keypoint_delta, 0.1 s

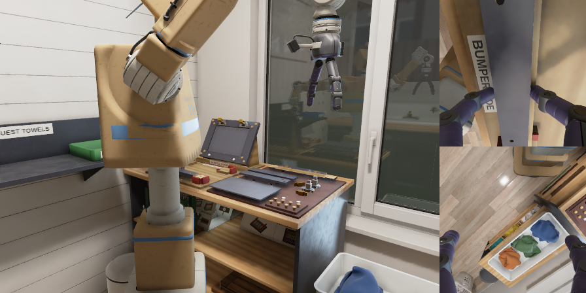R 238 29 682, 0 100 0, -7 0 100, 126, tips 0 -74 146, 0 74 147. L -214 399 1440, 12 99 -11, 65 1 76, 40, tips 0 28 146, 0 -28 147. Base. Camera 1310, 0 19 98, 100 0 0

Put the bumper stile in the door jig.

R500500500500501500500500500i500500500 L500500500506500507495500495t500505500i500496500 B500500500
